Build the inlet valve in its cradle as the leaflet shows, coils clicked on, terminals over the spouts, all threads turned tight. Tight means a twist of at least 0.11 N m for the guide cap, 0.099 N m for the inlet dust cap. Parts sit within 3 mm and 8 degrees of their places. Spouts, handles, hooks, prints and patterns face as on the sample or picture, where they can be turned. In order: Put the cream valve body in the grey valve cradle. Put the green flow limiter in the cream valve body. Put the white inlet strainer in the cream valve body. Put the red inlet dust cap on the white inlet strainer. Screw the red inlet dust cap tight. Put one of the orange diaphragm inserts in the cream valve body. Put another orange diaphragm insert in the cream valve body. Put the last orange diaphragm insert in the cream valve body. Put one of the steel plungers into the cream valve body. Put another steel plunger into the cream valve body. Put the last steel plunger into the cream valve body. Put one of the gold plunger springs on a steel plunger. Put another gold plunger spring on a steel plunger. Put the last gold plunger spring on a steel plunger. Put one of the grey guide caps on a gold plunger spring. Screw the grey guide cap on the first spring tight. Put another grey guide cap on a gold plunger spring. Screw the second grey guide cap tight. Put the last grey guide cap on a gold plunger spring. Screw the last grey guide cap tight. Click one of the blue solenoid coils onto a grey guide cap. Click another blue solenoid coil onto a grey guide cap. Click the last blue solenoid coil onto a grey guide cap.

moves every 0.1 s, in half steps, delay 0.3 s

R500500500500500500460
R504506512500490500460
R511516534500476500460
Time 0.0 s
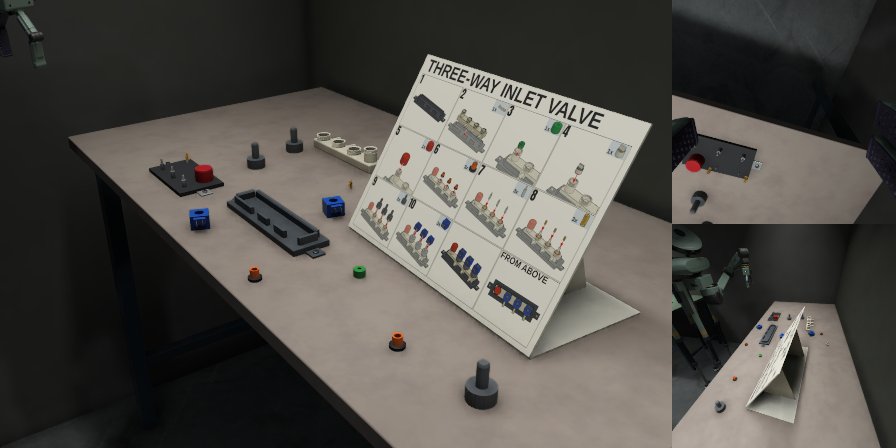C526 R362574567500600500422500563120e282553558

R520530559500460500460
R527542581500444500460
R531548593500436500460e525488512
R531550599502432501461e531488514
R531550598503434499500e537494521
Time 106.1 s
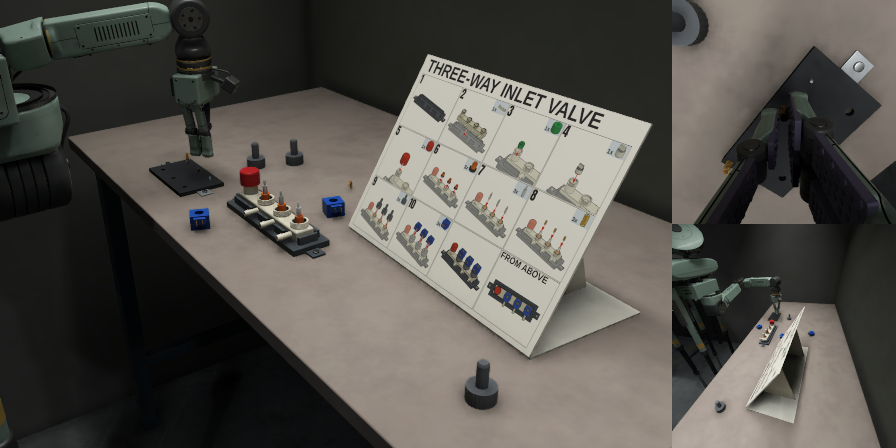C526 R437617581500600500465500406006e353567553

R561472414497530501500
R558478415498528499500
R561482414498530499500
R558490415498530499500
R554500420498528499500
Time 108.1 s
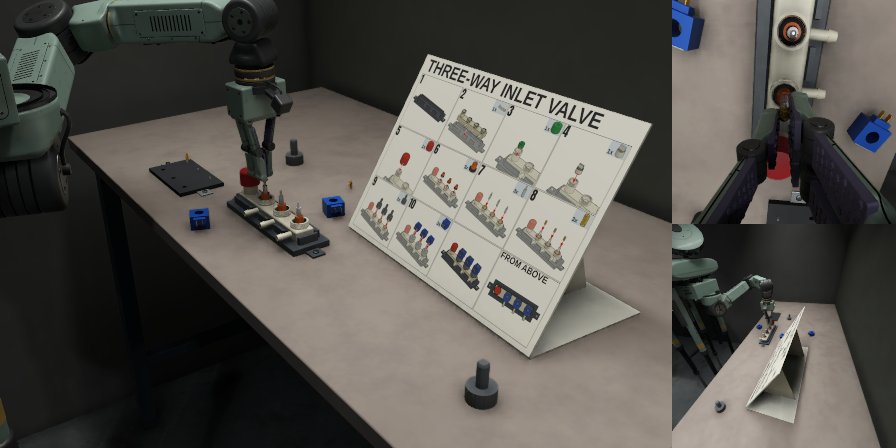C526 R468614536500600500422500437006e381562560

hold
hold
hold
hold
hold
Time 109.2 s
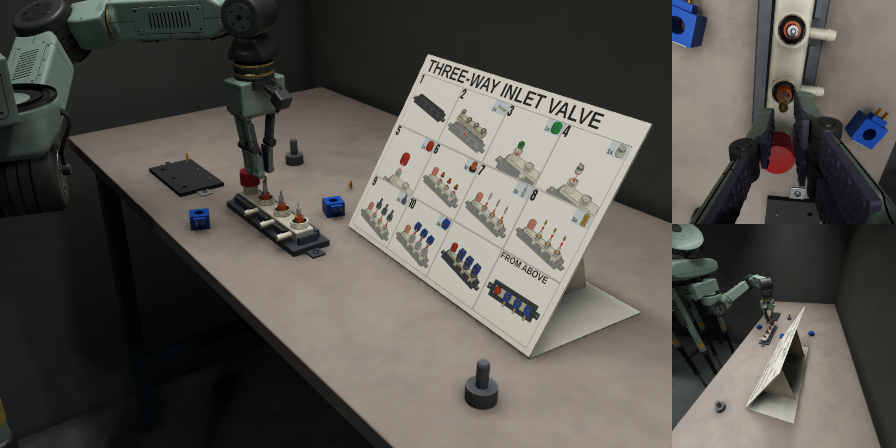C526 R467610538500600500428501431018e379560559

R445504582500408500500
R443506581500410500500e444510485
R445510582500410500500e451516488
R445512582500408500500e455504483
R445514582502408501500
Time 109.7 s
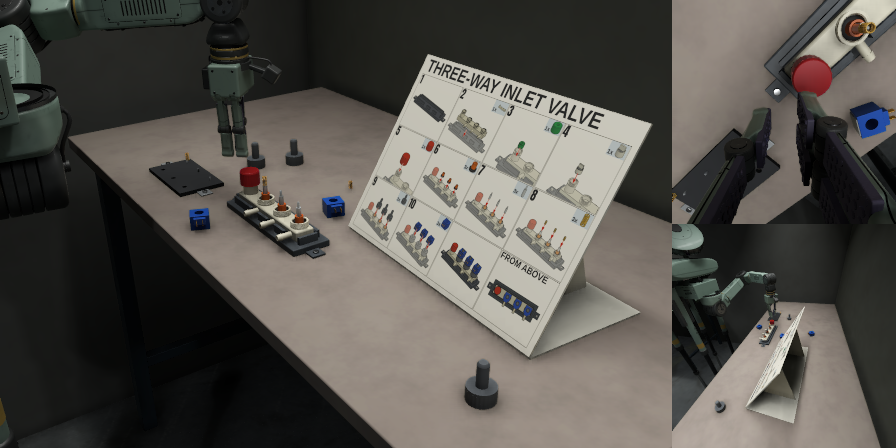C526 R453609558500600500496500400020e363557554

R443516583502408501500
R446518580502410501500e473516492
R445520584500408500500e477528498
R445524582500410500500e482518497
R446528580501410503500
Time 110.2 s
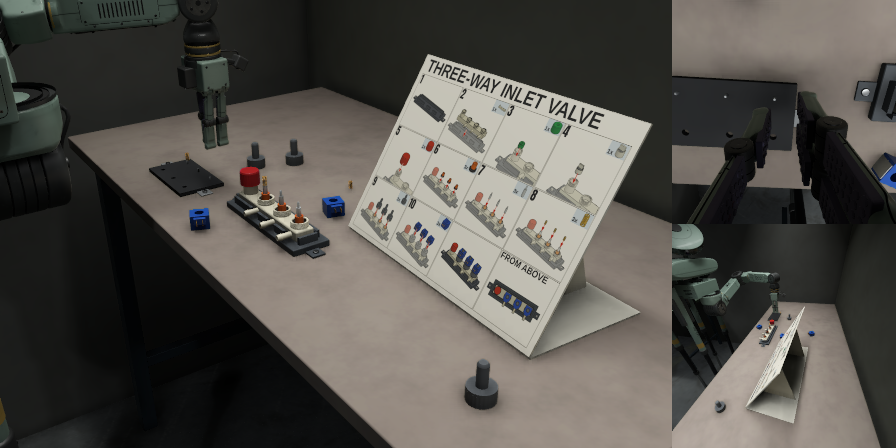C526 R438613580500600500573500432020e353559550

R451532573502416501500
R457536563502428501500
R472532541502452501500
R486526520502476501500
R497514507
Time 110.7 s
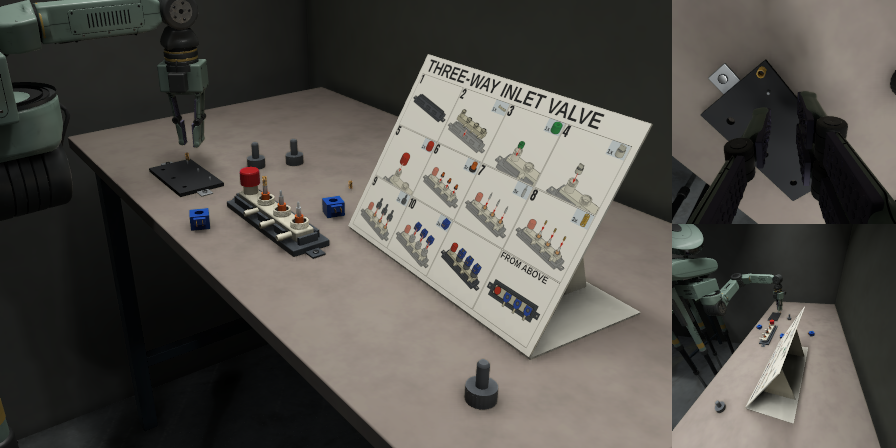C526 R424621600500600500600500503020e350562549

R499504502500498500500
hold
hold
R502516501
R502530501
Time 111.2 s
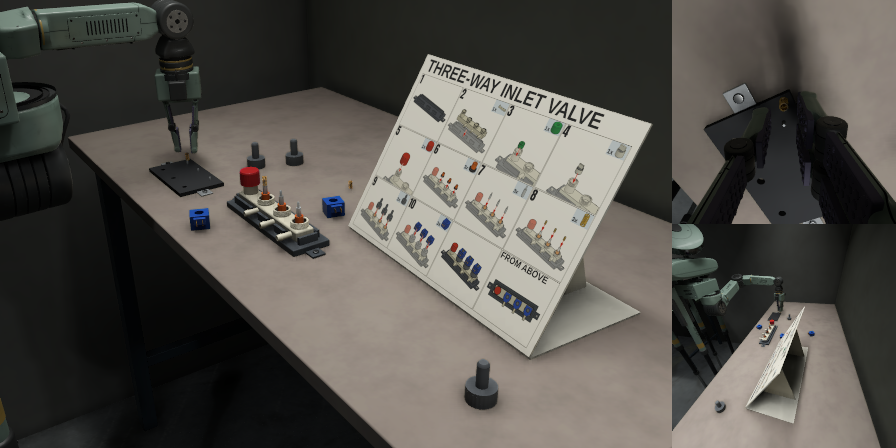C526 R422625603500600500599500515020e350563549

R500526500
R500512500
hold
hold
R500500500500500500487
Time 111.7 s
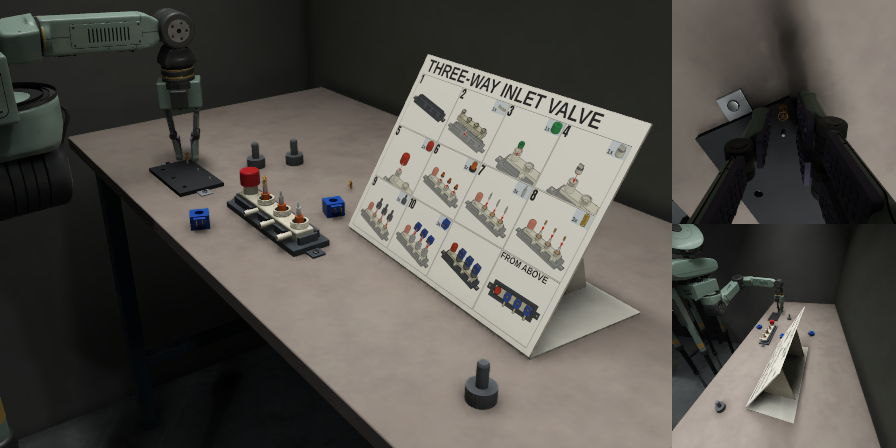C526 R422629603500600500599500514020e349565550

hold
hold
hold
hold
hold
R500496500
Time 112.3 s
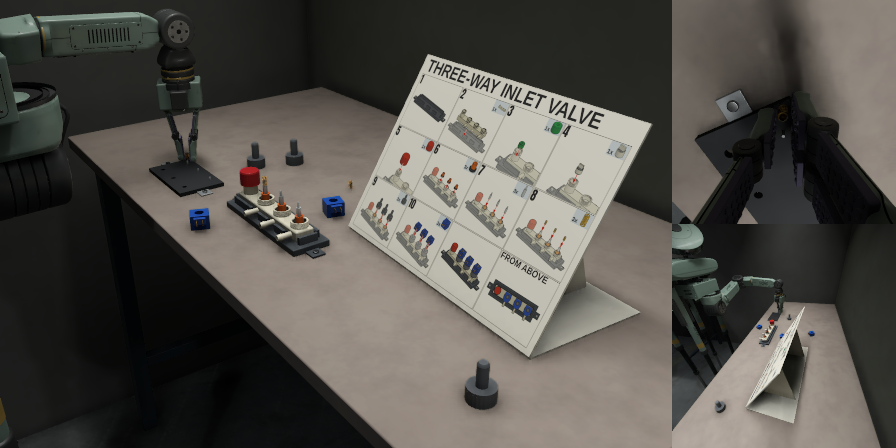C526 R423629603500600500599500514007e349565550

R500478500
R501458496
R513448477
R527448457
R543454437e507476494
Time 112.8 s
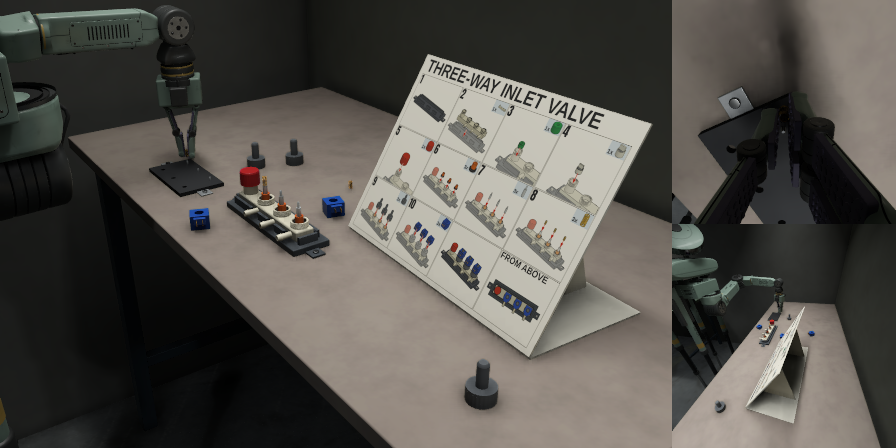C526 R423625603500600500599500514006e350563549

R554460420e509498504
R556470414e512502507
R559474413e519492507
R560476411e525482507
R560480411e531502518
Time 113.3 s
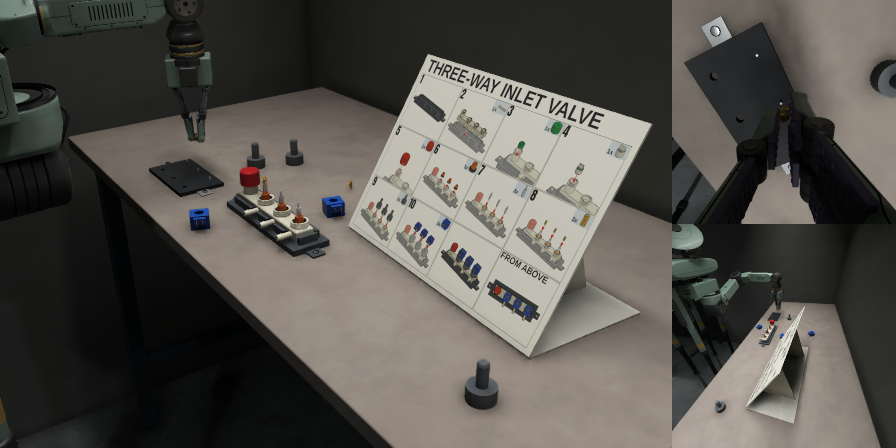C526 R434613586500600500599500514006e352559549

R560484411e537506521
R559486413e546490515
R560486411e551482513
R560488410e557504524
R560492410e564506524
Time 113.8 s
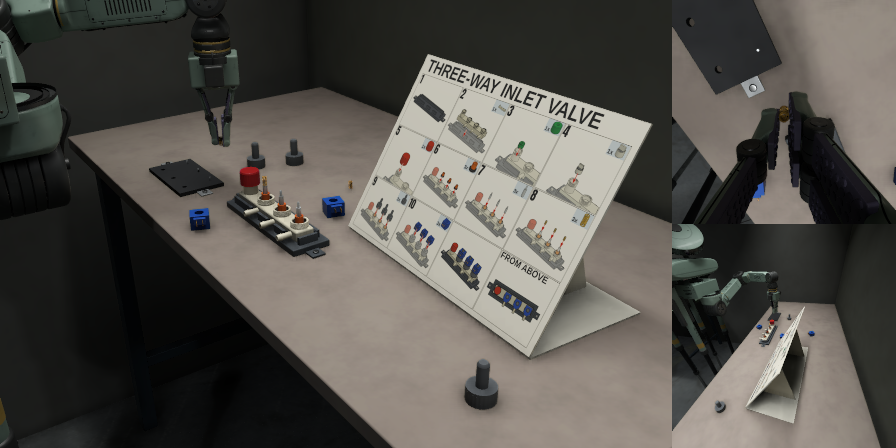C526 R450608562500600500599500514006e361556552

R559494413e567490515
R560496411e575496516
R560502411e585512519
R555510418e580508514
R549516427
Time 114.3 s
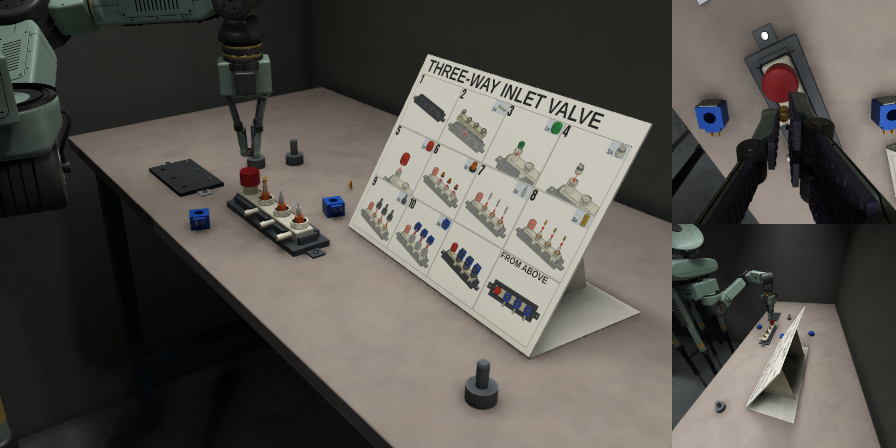C526 R466605537500600500599500515006e379554557

R532520450
R516522476
R505514491
hold
R500500500
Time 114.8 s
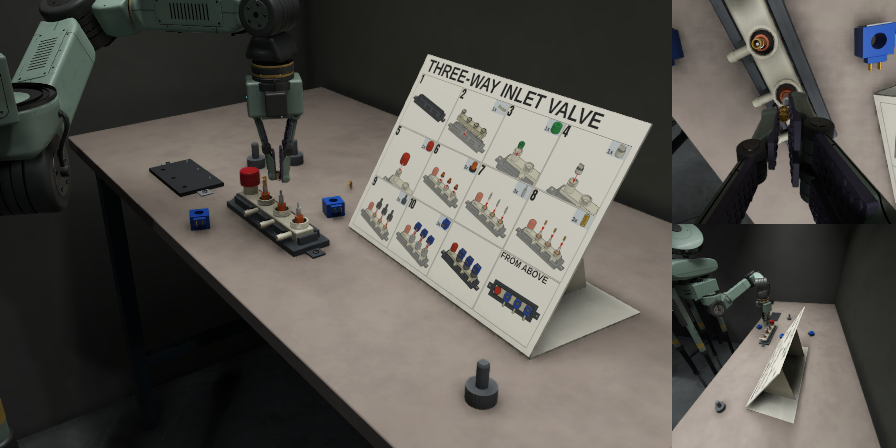C526 R477610522499600500599501514006e395555559

hold
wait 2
R499508502
R499514504
R499516502
R500512500
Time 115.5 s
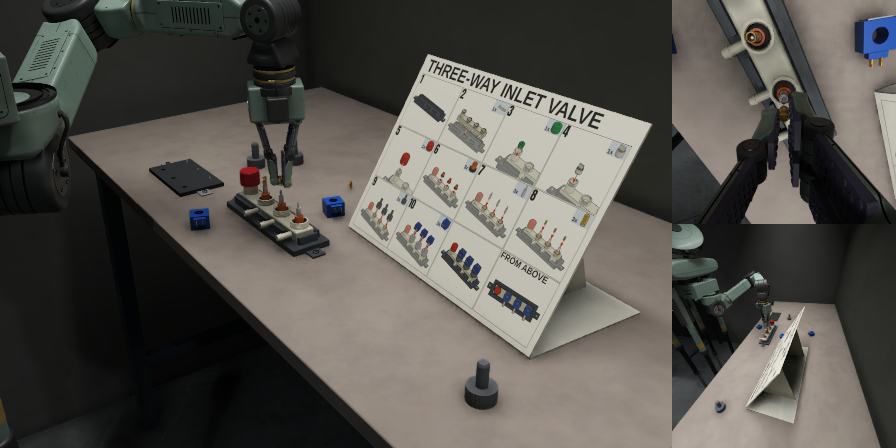C526 R477610521500600500599500514006e395555559

R500512500
R500512500
R500510500
R500506500500500500508
hold
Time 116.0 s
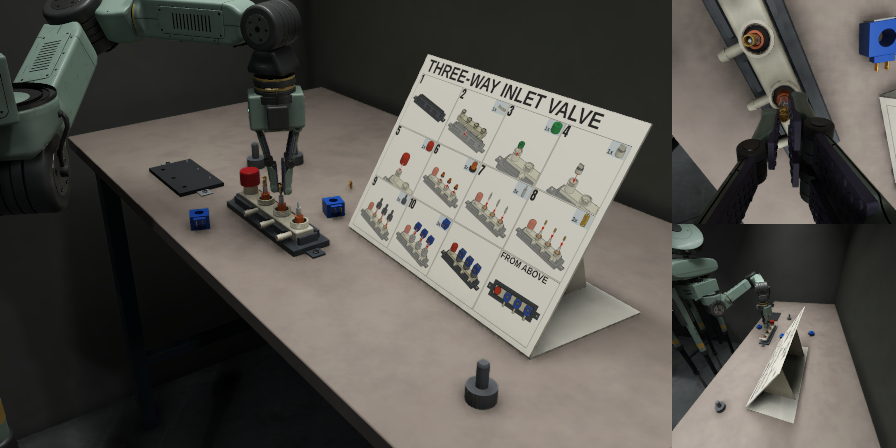C526 R477614522500600500599500514006e395557560

hold
hold
hold
hold
R500482500
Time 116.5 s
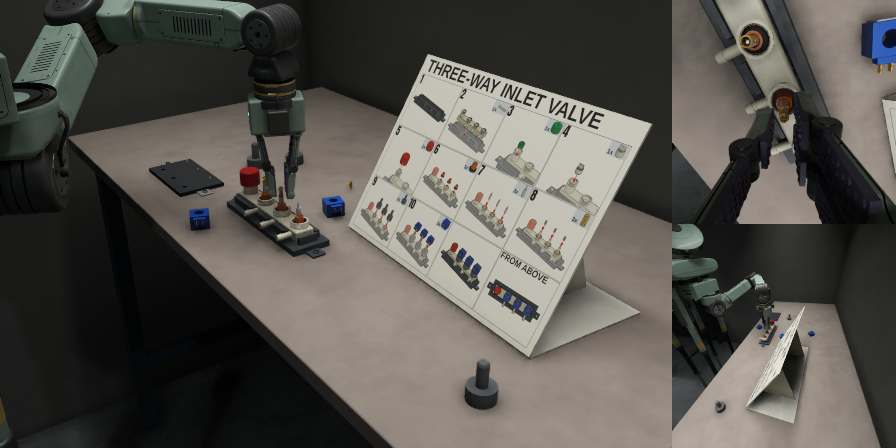C526 R477615522500600500599500514015e395557560

R502464505500500500505
R516462525
R533470547
R550488571
R560506585e536522507
R563522593e540530509
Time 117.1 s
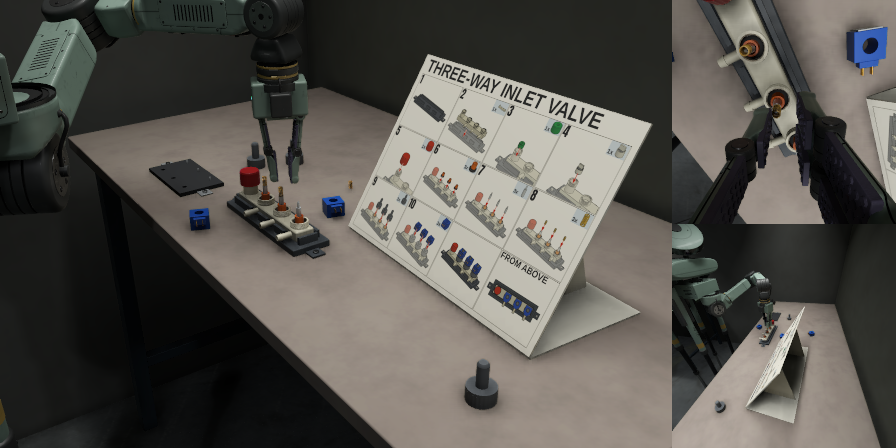C526 R480608527500600500599500515020e396555559

R562530590e545530506
R562538590
R557544586
R553552580
R545556567
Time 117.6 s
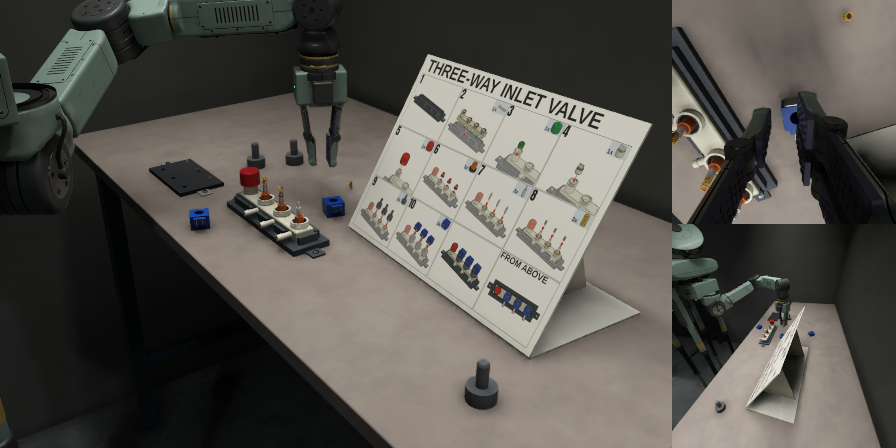C526 R496613550499600499599501515020e407562560

R531548542
R516536521
R503520508
R501506503
hold
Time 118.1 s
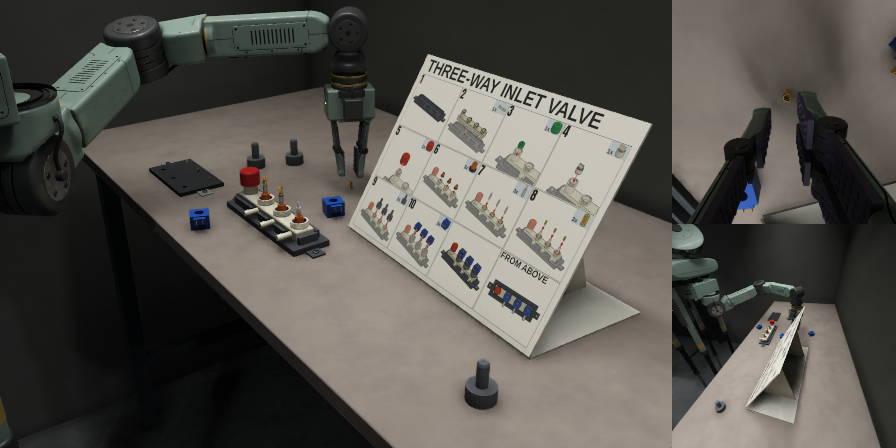C526 R506626565499600499599501514020e416569561

hold
R500516500
R500530500
R500526500
R500512500
hold
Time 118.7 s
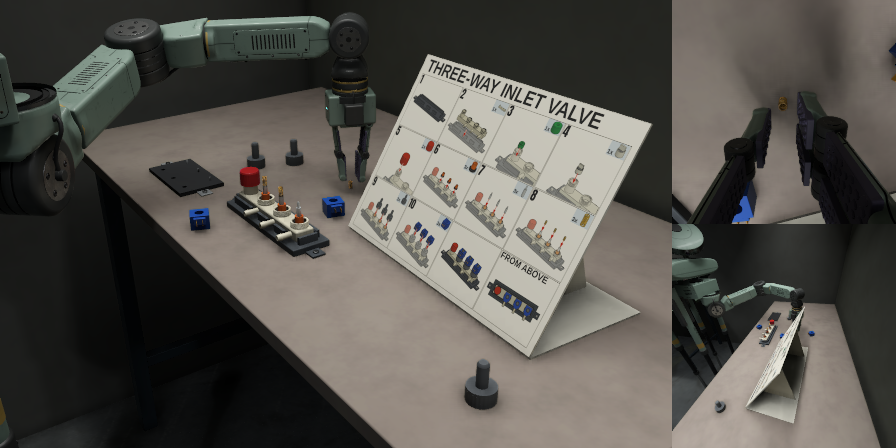C526 R506629565500600500599500515020e416571561

hold
R500500500500500500487
hold
hold
hold
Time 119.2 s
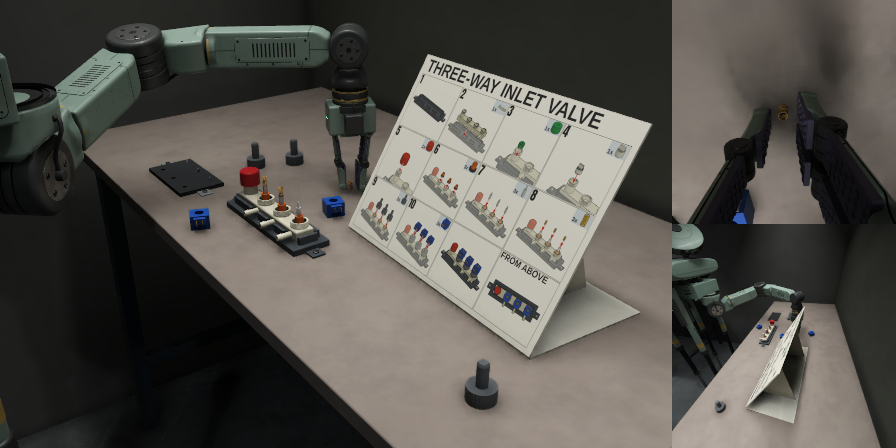C526 R506631565500600500599500515018e416572561

hold
hold
R500488500
R500468500
R494452487
R487446467
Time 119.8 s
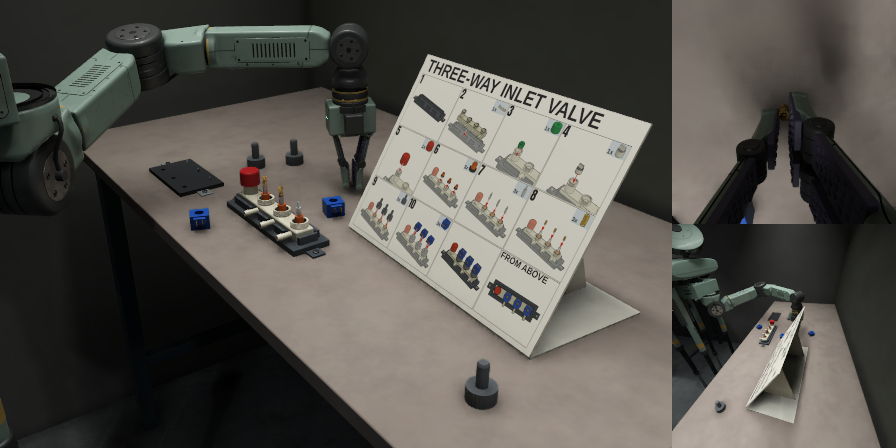C526 R506631565500600500599500515007e416571561

R478448445
R472454427
R466460414
R464466409
R465470407e482480495
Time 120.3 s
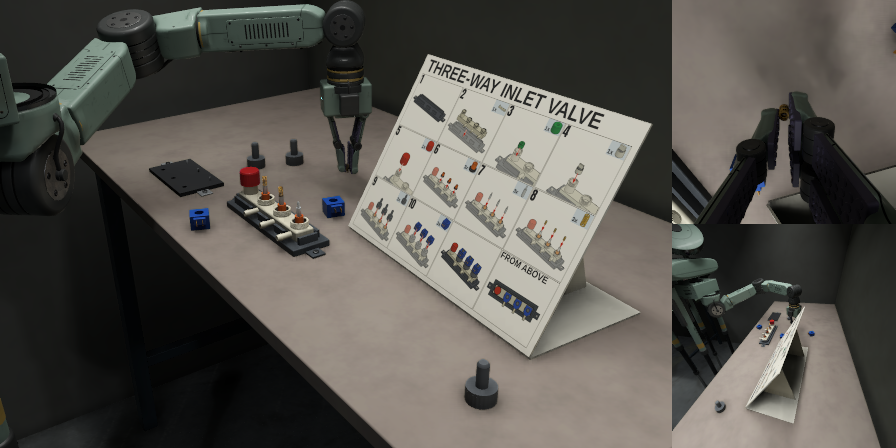C526 R503618556500600500599500514007e412563560

R465474407
R464478405
R463482407e496482494
R463488407e507510503
R467498412e515518506
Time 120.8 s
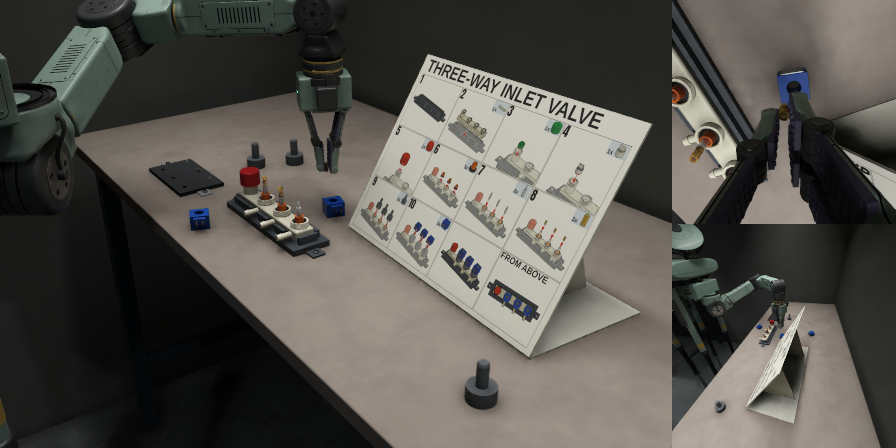C526 R493610532500600500599500514007e407556558

R476508435e515510501
R485516460
R494514483
R498508493
hold
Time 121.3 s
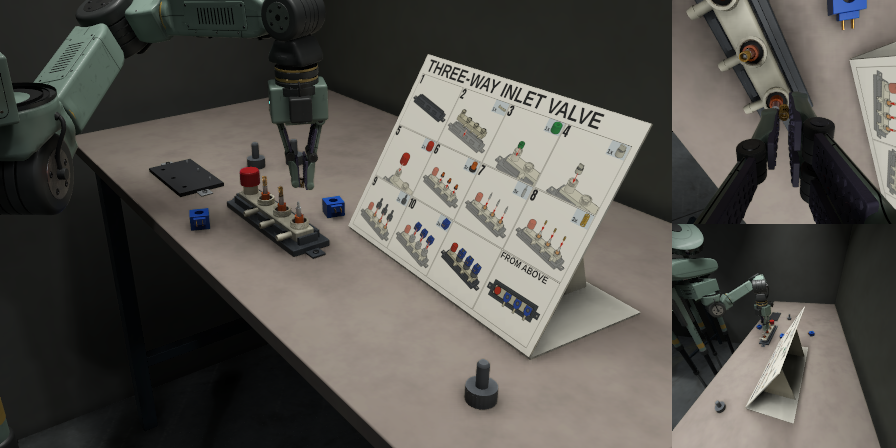C526 R485609511500600500599500515007e409558559

hold
hold
R499506502
R499512502
R499516502
R500514500
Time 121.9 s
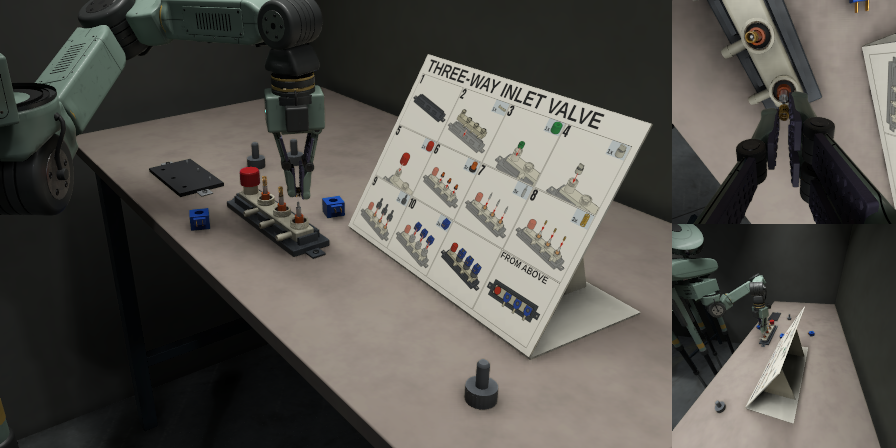C526 R485611510500600500599500514007e409558559

R500512500
R500512500
R500510500
R500506500500500500508
hold
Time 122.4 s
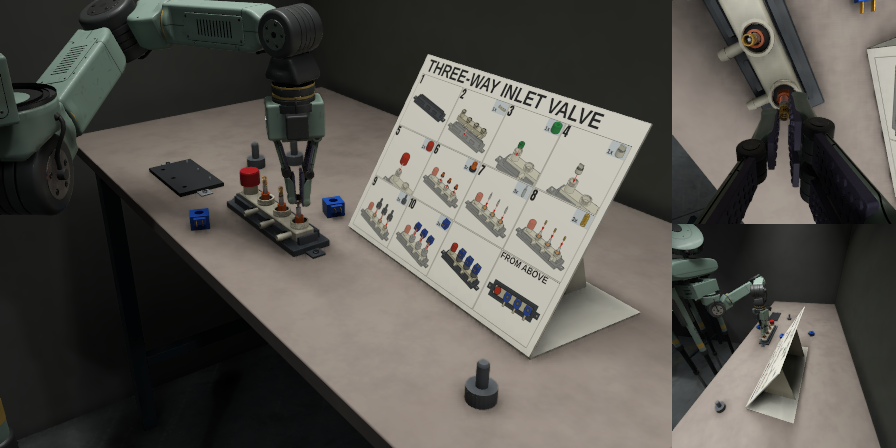C526 R484614510500600500599500515007e409560559

hold
hold
hold
hold
R500480500
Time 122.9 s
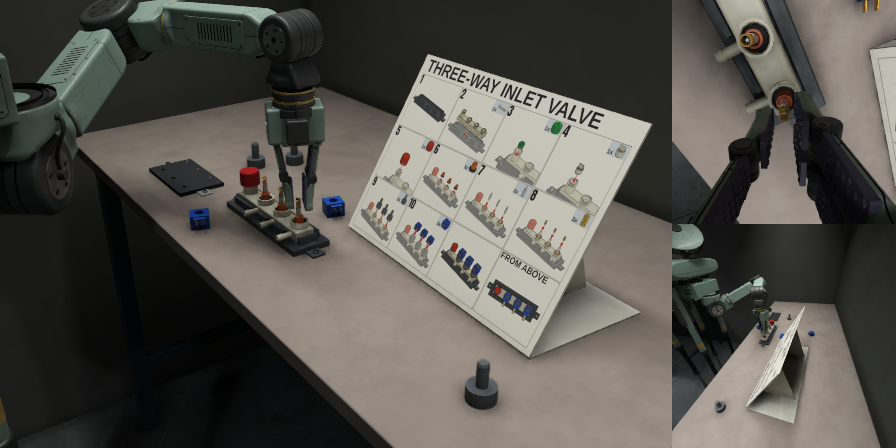C526 R484615510500600500599500514015e409560560

R498464506500500500513
R490462531500496500500
R484470560500492500500
R475478589500490500500
R470488600500488500500e434518511
R468494606502486501500e436522510
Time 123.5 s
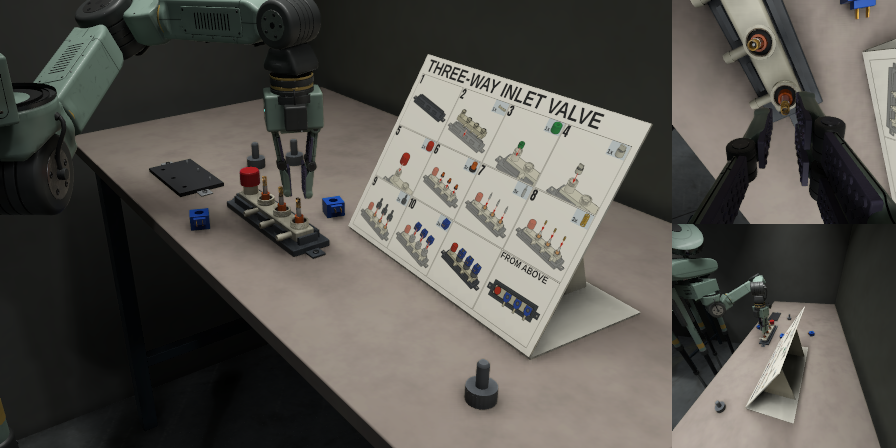C526 R483609514500600500599500516024e404558559

R470500606502486501500
R469502610502486501500
R467504609500486500500
R468506607500486500500
R469508610502486501500
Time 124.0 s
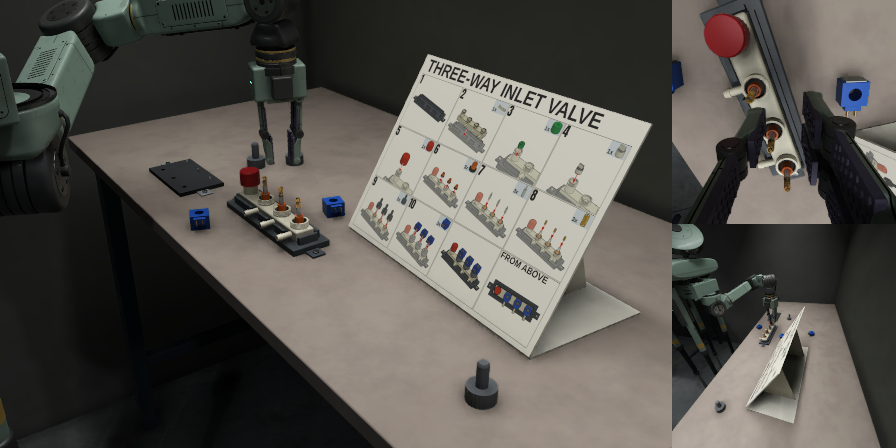C526 R475606542500600500596500528028e387562561

R470510606502486501500
R470512606502486501500
R469516608502486501500e484520502
R468520606502486501500
R471526598503486499500
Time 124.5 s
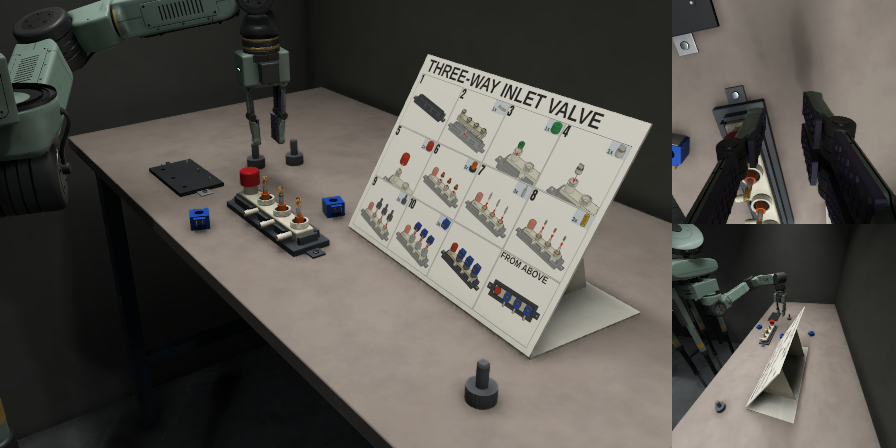C526 R466608570500600499592500540028e378566561

R476530585503488499500
R485530556
R492528531502496501500
R500516511
hold
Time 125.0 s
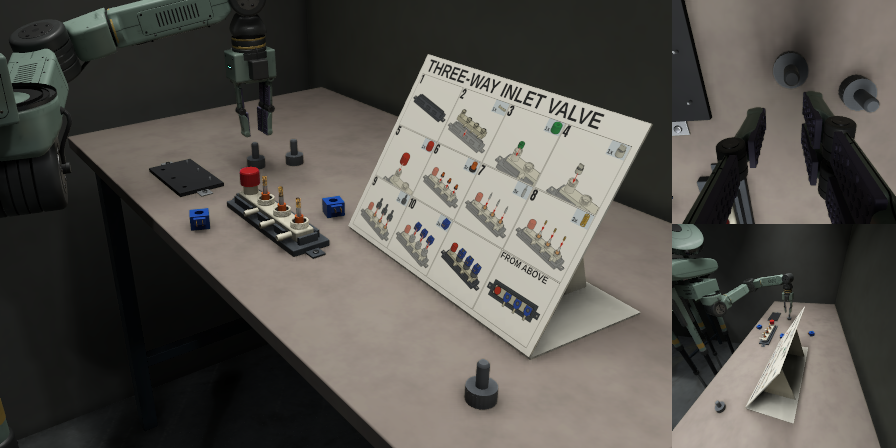C526 R459615596500600499586500551028e377571562

hold
hold
R498516499
R498530499
R498538499
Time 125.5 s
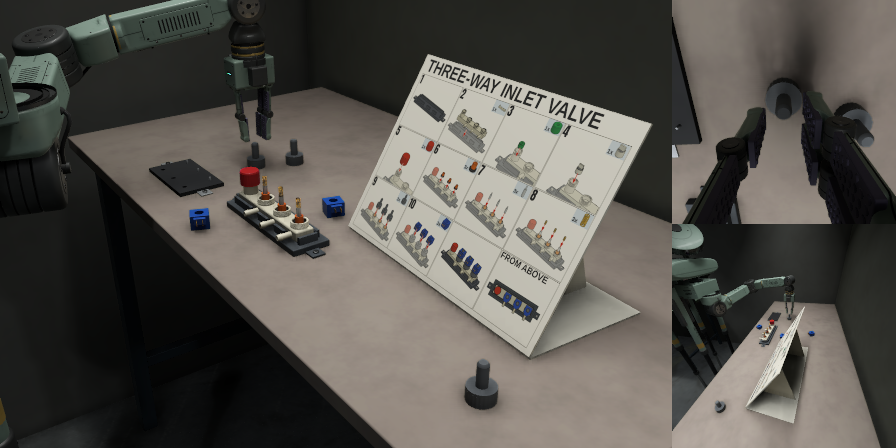C526 R458618598500600500586500552028e377572562

R500534500
R500522500
R500510500
hold
hold
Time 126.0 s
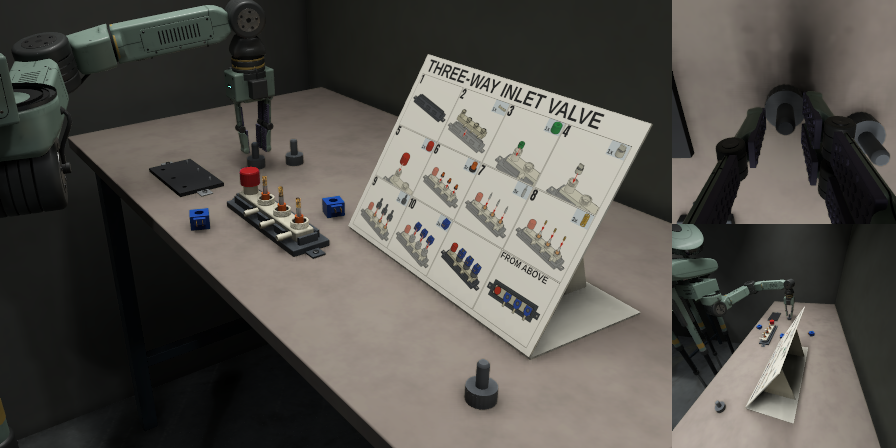C526 R458625598500600500586500552028e376576563

R500500500500500500472
hold
hold
hold
hold
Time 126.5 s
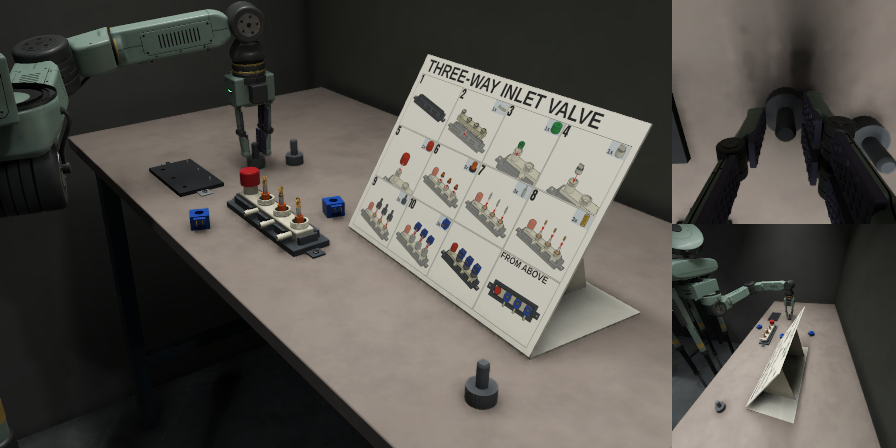C526 R458626598500600500586500552023e376576563

hold
hold
hold
R500498500
R500488500
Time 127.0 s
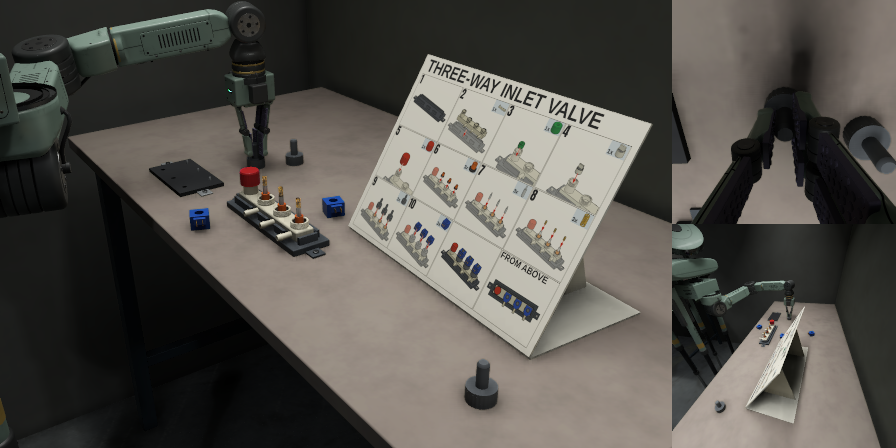C526 R458626598500600500586500552012e376576563

R501476496
R504464484500498500500
R506458468500496500500
R509450443500492500500
R512450423500488500500
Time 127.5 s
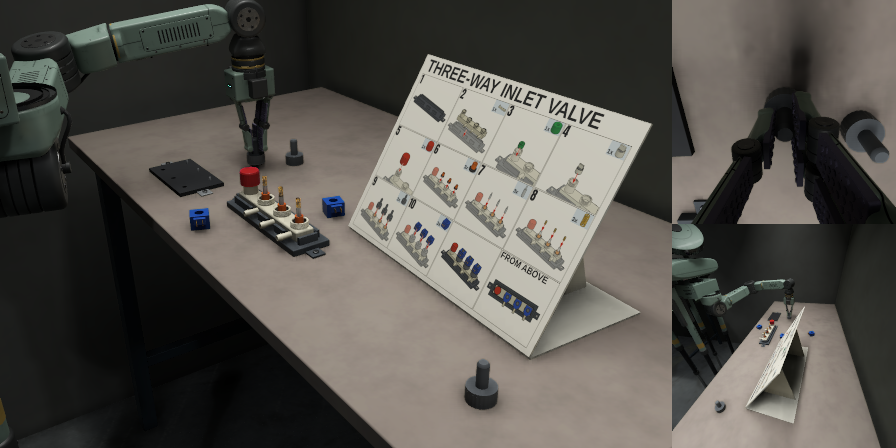C526 R458622597500600500585500552012e376573563

R514454413500486500500
R515460409497486501500e500476494
R515462409497486501500e504480495
R516466408498484499500
R516470403498484499500
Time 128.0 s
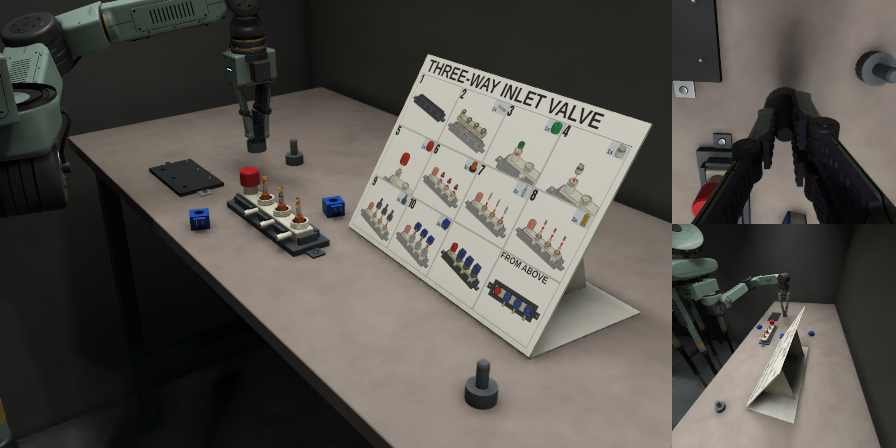C526 R462608575500600501579499562012e374565560

R516474403497484501500
R518478402497484501500
R517484404498486499500
R515494409498486499500
R514506420498488499500
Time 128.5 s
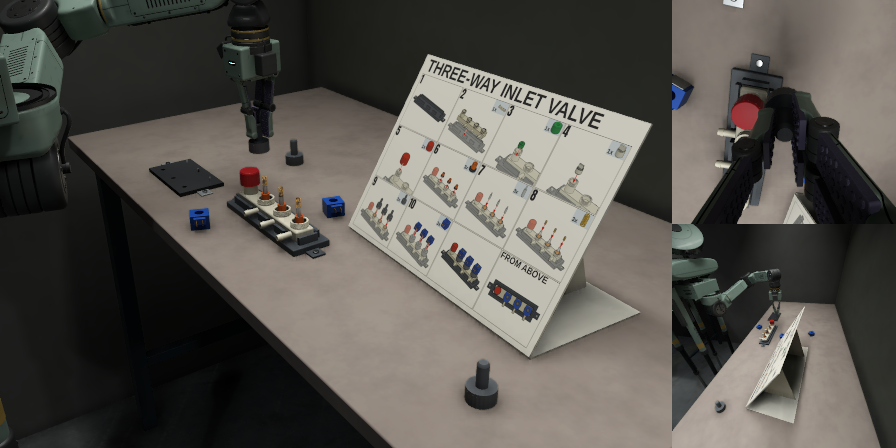C526 R466601552500600501570500572012e378557558

R509516448498492499500
R506520474
R500514494
hold
hold
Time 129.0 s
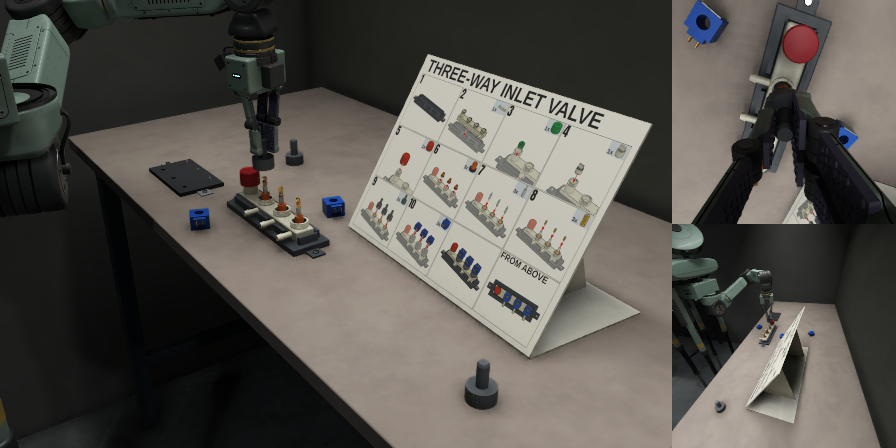C526 R469603535500600500563500578012e382552557

hold
R502506501e505508504
R502512501
R500514500
R500514500
R500518500
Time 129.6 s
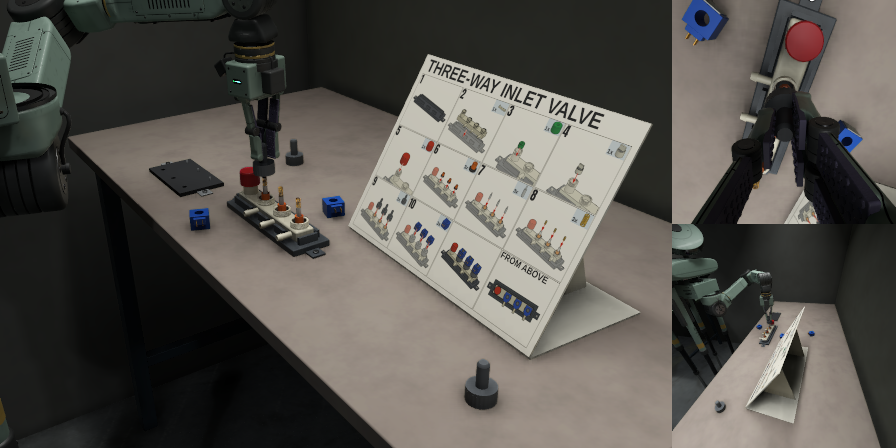C526 R469605535500600500563500578012e382554558

R500524500
R500528500
R500528500
R500528500
R500526500
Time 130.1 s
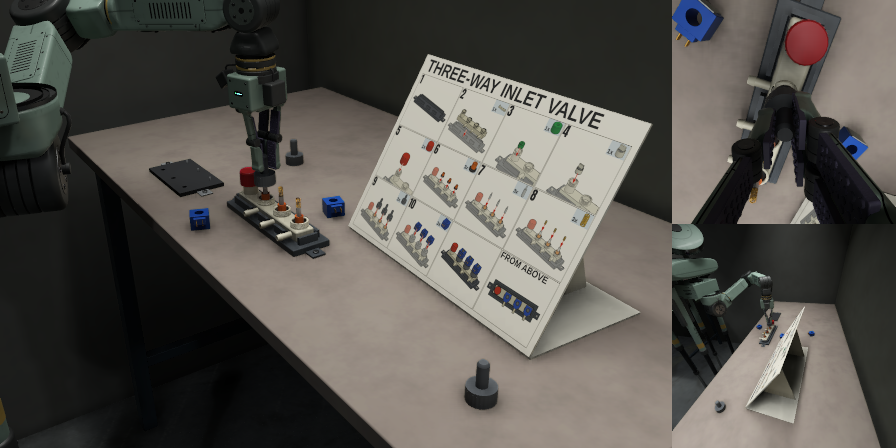C526 R469611535500600500563500577012e382556558

R500520500
R500512500
hold
R500504500
hold
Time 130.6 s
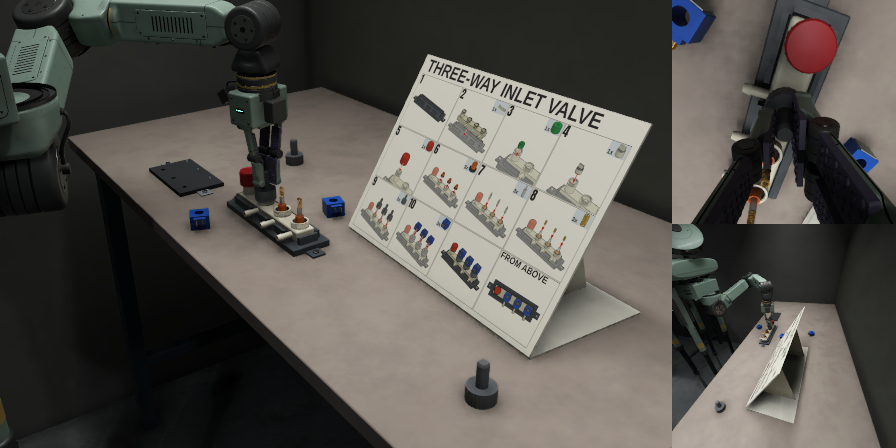C526 R469616535500600500563500577012e382558559

hold
R500502500500548500500
R499502502500596500500e509546516
R499502502500620500500
R499502502500620500500
R502502501500622500500
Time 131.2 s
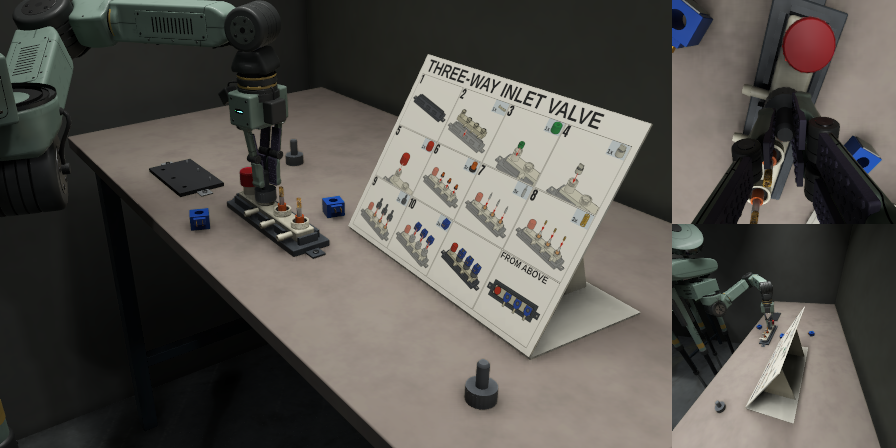C526 R469616535500600500579500561012e383562561

R502502501500620500500e505514504
R502502501500620500500
R499502502500622500500e498500499
R500502500500622500500e500502500
R500502500500620500500e496492499
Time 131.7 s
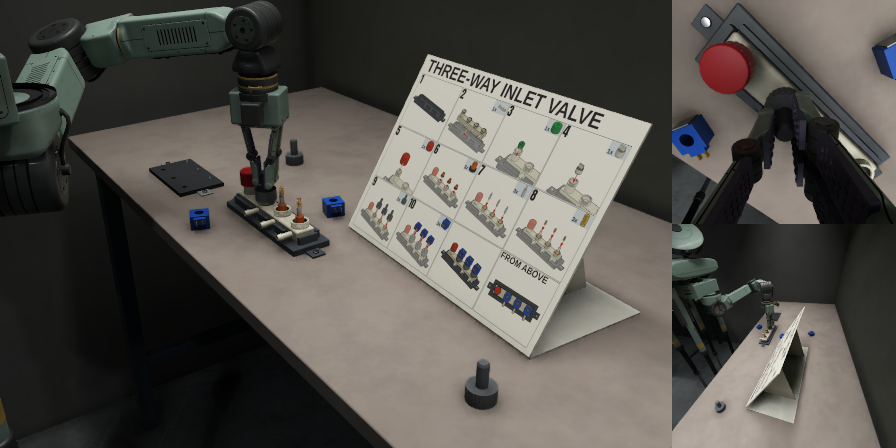C526 R469616535500600500591500458012e385570563

R502502501500618500500e500500500
R502502501500618500500e500500500
R502502501500620500500e502504501
R500502500500622500500e499506502
R500502500500620500500e500500500
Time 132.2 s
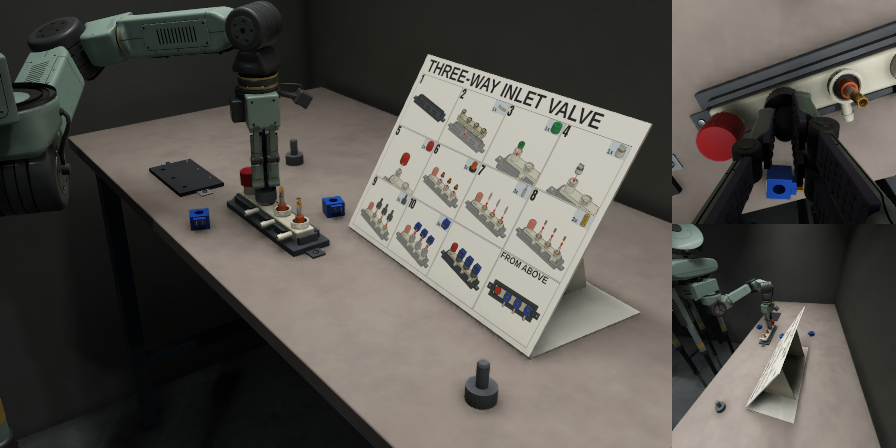C526 R469616535500600500491500400011e385570563

R500502500500620500500e500500500
R500502500500618500500e499494497
R500502500500618500500
R500502500500620500500e500500500
R501502498500620500500e502500501
